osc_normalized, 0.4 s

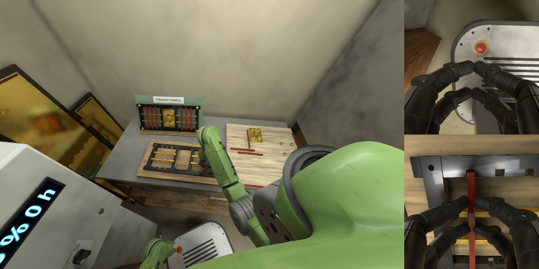R 418 -195 813, -1 -3 -100, 47 88 -3, 1, tips 19 -9 145, 18 9 146, -18 8 145, -18 -9 145. L 158 157 492, 0 0 -100, 0 -100 0, 0, tips 18 9 146, 18 -4 146, -18 -6 146, -18 7 146. Base. Head -22 50. Camera 101 -29 1501, 59 -24 -77, -38 -92 0

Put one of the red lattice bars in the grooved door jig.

[-0.021, 0.008, -0.012, 0.032, -0.007, 0.000, 1.00, 0.000, 0.000, 0.000, 0.000, 0.000, 0.000, 0.000, 0.000, 0.000, 0.000, 0.000, 0.000, 0.000, 0.000, 0.000, 0.000, 0.000, 0.000, 1.00, 0.000, 0.000, 0.000, 0.000, 0.000, 0.000, 0.000, 0.000, 0.000, 0.000, 0.000, 0.000, 0.000, 0.000, 0.000, 0.000, 0.000]
